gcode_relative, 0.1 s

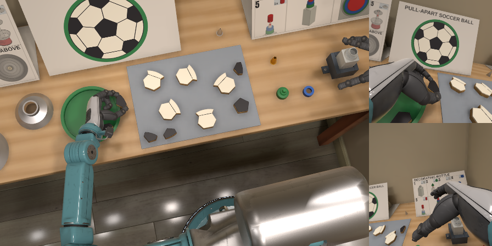R 437 -297 271, 36 72 -59, 92 -36 13, 96, tips 15 -12 123, 21 106 124, 4 106 125. L 531 296 57, 27 -74 -62, -94 -34 0, 22, tips 15 -21 124, 15 -71 125, 6 -44 67. Base. Camera 106 194 1352, 24 -5 -97, -22 -98 0

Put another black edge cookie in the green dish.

T2 G91 G1 X3.5 Y7.6 Z-3.6 A0.2 B-0.1 C-0.5 S6.6
